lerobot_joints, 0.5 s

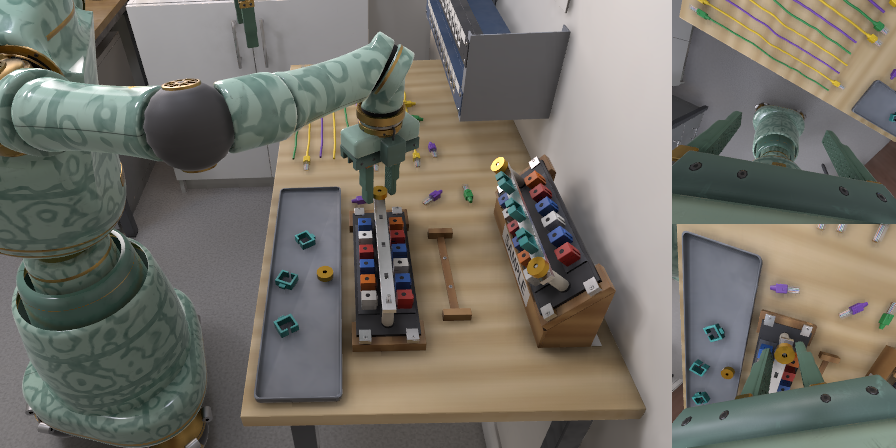R joints 120 48 -112 83 131 -98 139, 591 -324 85, 0 0 -100, 97 23 0, 32. L joints 136 21 -99 101 -94 105 -136, 457 48 228, 0 0 -100, 0 -100 0, 110. Torso joints 205. Camera 360 -968 625, 18 72 -67, 96 -27 -4
{"right_j1.pos": 119.6, "right_j2.pos": 47.5, "right_j3.pos": -111.5, "right_j4.pos": 82.9, "right_j5.pos": 131.3, "right_j6.pos": -97.6, "right_j7.pos": 138.9, "right_grip.pos": 29, "left_j1.pos": 136.0, "left_j2.pos": 20.6, "left_j3.pos": -99.1, "left_j4.pos": 101.4, "left_j5.pos": -94.0, "left_j6.pos": 105.5, "left_j7.pos": -135.7, "left_grip.pos": 100, "t1.pos": 205.4}

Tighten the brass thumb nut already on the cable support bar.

{"right_j1.pos": 115.3, "right_j2.pos": 48.6, "right_j3.pos": -104.9, "right_j4.pos": 83.1, "right_j5.pos": 129.3, "right_j6.pos": -101.4, "right_j7.pos": 108.2, "right_grip.pos": 29, "left_j1.pos": 136.0, "left_j2.pos": 20.6, "left_j3.pos": -99.1, "left_j4.pos": 101.4, "left_j5.pos": -94.0, "left_j6.pos": 105.5, "left_j7.pos": -135.7, "left_grip.pos": 100, "t1.pos": 205.4}
